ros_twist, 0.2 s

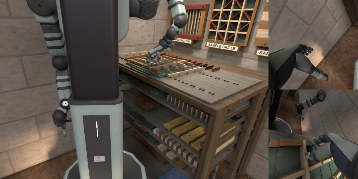R 227 -298 890, -1 -1 -100, 25 97 -1, 20, tips 13 23 104, 20 56 105, 6 55 105, -8 34 55. L 155 258 490, 7 3 -100, -90 -42 -7, 81, tips 13 10 103, 18 -89 104, 3 -89 105, -11 -90 102. Base. Camera -739 -89 1150, 91 -9 -40, -9 -100 3

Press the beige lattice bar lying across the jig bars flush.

right_twist: {linear: {x: 0.016, y: -0.025, z: 0.069}, angular: {x: -0.01, y: 0.00, z: -0.15}}
right_gripper: {position: 0.019}
right_thumb: {thumb_x: -0.002, thumb_y: 0.006, thumb_z: 0.003}
right_index: {index_x: 0.000, index_y: 0.000, index_z: 0.000}
right_middle: {middle_x: 0.000, middle_y: 0.000, middle_z: 0.000}
right_ring: {ring_x: 0.000, ring_y: 0.000, ring_z: 0.000}
left_twist: {linear: {x: 0.002, y: -0.001, z: 0.000}, angular: {x: 0.00, y: 0.00, z: 0.00}}
left_gripper: {position: 0.081}
left_thumb: {thumb_x: 0.000, thumb_y: 0.000, thumb_z: 0.000}
left_index: {index_x: 0.000, index_y: 0.000, index_z: 0.000}
left_middle: {middle_x: 0.000, middle_y: 0.000, middle_z: 0.000}
left_ring: {ring_x: 0.000, ring_y: 0.000, ring_z: 0.000}
cmd_vel: {linear: {x: 0.000, y: 0.000}, angular: {z: 0.00}}
